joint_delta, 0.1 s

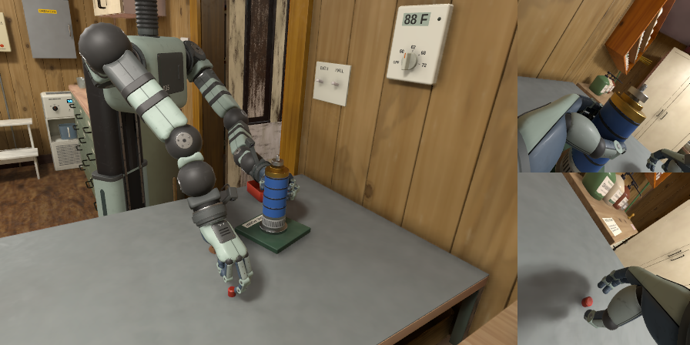R joints 114 49 15 82 20 11 -25, 549 -489 39, 0 0 -100, 87 -50 0, 40, tips 13 13 104, 20 65 105, 5 66 105, -8 34 55. L joints 46 -4 99 61 -22 8 -45, 559 -237 125, 14 -99 -3, -99 -14 -1, 52, tips 13 -7 105, 17 -71 105, 3 -71 105, -10 -70 102. Torso joints 807. Base. Camera 752 -983 470, -29 88 -37, 95 32 4

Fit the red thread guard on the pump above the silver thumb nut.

R474494506485488501505495t500504500i500497500m500497500r500500499 L500500500499501500500485t500482498i500510499m500506499r500503500 B500500500
